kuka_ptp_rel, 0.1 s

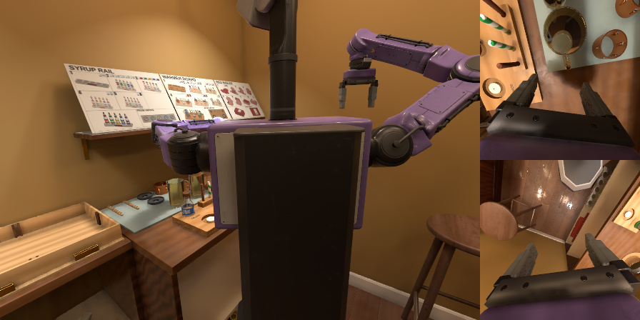R joints 163 60 56 101 13 -152 103, 379 -313 424, 0 0 -100, 0 100 0, 94. L joints 100 40 79 72 -42 -125 22, 579 296 145, -14 17 -97, 80 60 -1, 84. Torso joints 755. Base. Camera -479 62 428, 97 8 -23, 7 -100 -4

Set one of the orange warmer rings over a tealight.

R: PTP_REL {A1 -0.06, A2 0.09, A3 0.04, A4 0.10, A5 -0.10, A6 0.05, A7 -0.01}
L: PTP_REL {A1 -1.60, A2 -1.28, A3 1.33, A4 -4.55, A5 -3.07, A6 -0.90, A7 -5.91}
